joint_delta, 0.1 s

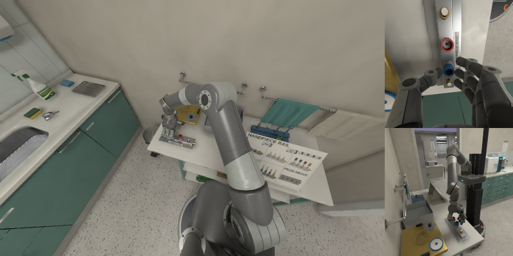R joints -35 57 23 81 -36 58 -129, 451 492 98, -9 1 -100, -99 8 9, 27, tips 0 -26 176, 30 24 178, 0 24 179, -30 24 178. Torso joints 846. Base. Camera 8 180 904, 54 19 -82, 33 -95 0

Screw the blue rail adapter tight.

R507515522488458522370501t500500500i500500500m500501500r500500500 B500500500
